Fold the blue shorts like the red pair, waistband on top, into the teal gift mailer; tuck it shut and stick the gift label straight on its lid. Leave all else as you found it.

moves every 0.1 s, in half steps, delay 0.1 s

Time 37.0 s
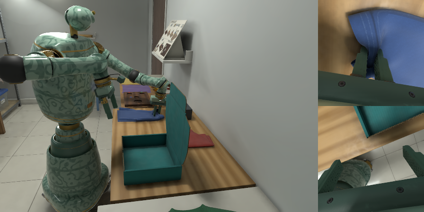C522 R452596465525597500502500400110e386539414 L499642560485599497403485481014e459591616

L496500498500500500493
L498500499500500500493
hold
hold
L497496501
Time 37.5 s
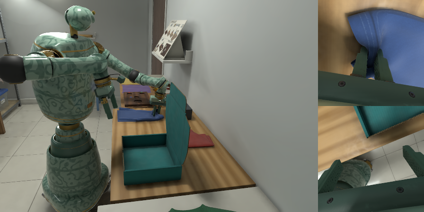C522 R452596465525597500502500400110e386539414 L498642559485599497403484481013e459591617

L497490501
L496484500501500498500
L494476498
L494470498501500498500
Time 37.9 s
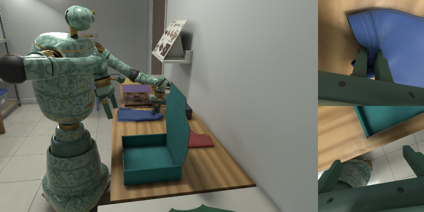C522 R452596465525597500502500400110e386539414 L498640560486599497403485481013e459591617

L492466499502500496500
L492462499500500496500e505488509
L492458499500502496500e505486509
L490456498502502496500
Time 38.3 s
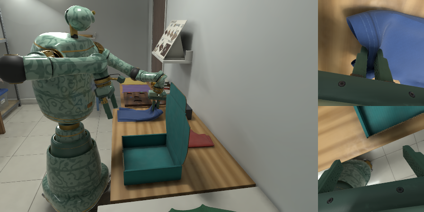C522 R452596465526597500502500400110e386539414 L496632559489599497403488481013e460588620

L490456498502500496500
L490456498
L490456498501500498500
L492458499502500496500
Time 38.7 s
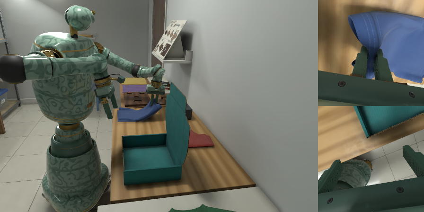C522 R452596465525597500502500400110e386539414 L494623559492600498402491481013e463583622

L492462499502500496500
L494468500501500498500
L494474500501500498500
L496482498
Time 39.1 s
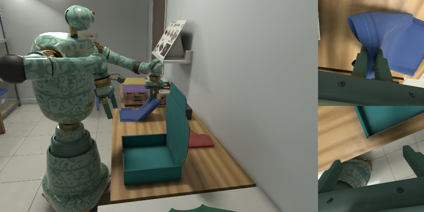C522 R452596465525597500502500400110e386539414 L493615559494600499402494481013e465577624

L498486499
hold
hold
hold
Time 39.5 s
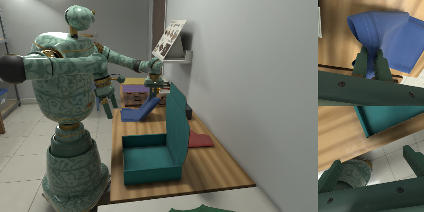C522 R452596465525597500502500400110e386539414 L493613558494600499402494481013e466575624

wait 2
L496496498
L494492500
L494484500499500497500
L492478499e504492502
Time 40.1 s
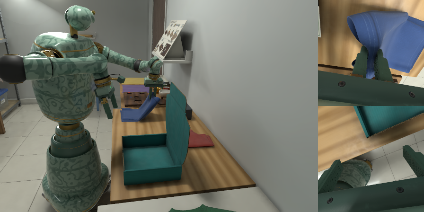C522 R452596465525597500502500400110e386539414 L492612558495600499402495480013e466574624

L488472497e504486500
L484470496
L482466497501500498500
L482462497
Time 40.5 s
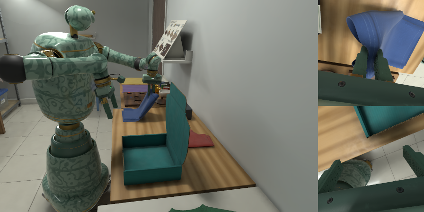C522 R452596465525597500502500400110e386539414 L489606558496600499402496481013e467571625

L482458497501500498500
L482458497
L480458496501500498500
L480458496
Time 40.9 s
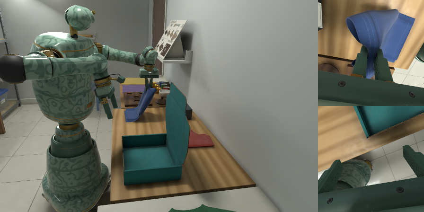C522 R452596465525597500502500400110e386539414 L485598557498600500402498480013e468563626

L482458497
L484460498501500498500e503472497
L484464498
L484466496
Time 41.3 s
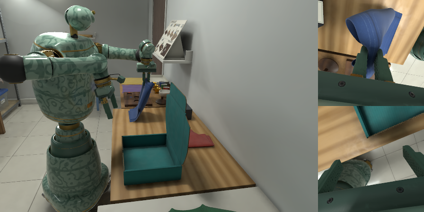C522 R452596465525597500502500400110e386539414 L482589556500600500402500480013e469556626

L486468497501500498500
L488470497
L488470497
L486468498e498458504
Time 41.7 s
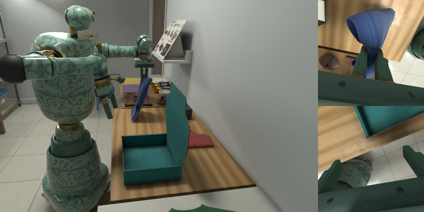C522 R452596465525597500502500400110e386539414 L479583556501600500402501480013e470549625

L486466498499500497500
L488466497
L488466497
L488466497501500498500
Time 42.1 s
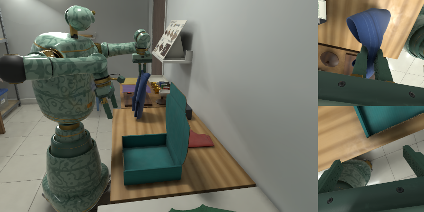C522 R452596465525597500502500400110e386539414 L476575555502600500402502480013e469541626

L488468497
L487468499
L487470499
L488472497501500498500
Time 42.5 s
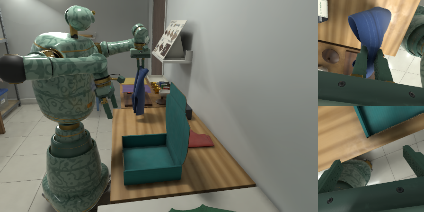C522 R452596465525597500502500400110e386539414 L474569555503600501402503480013e468535625

L490474498
L490474498
L492476499
L492480499501500498500
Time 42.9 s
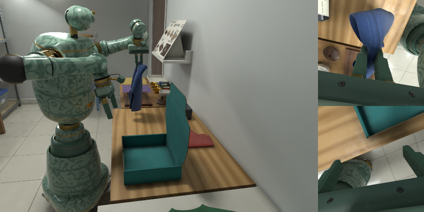C522 R452596465525597500502500400110e386539414 L472563554504600501402504480013e467529624

L494484500
L494486500e495480502
L496490500e494484504
L497492501e497492503
